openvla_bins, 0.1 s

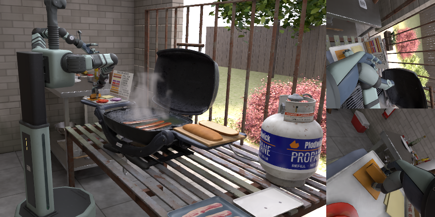R -528 -88 2401, -6 96 27, -69 -24 68, 22, tips 12 22 104, 18 57 105, 3 56 105, -10 63 102. L -487 -445 2273, 100 0 3, 2 -59 -80, 39, tips 12 -4 104, 13 -74 105, 6 -37 62, -8 -34 55. Base. Camera 772, 2 -97 -24

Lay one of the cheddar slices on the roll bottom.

128 128 128 128 128 128 136 128 125 128 128 130 128 128 129 128 128 129 128 128 128 128 128 128 128 124 128 128 128 128 128 128 128 128 128 128 128 128 128 128 128
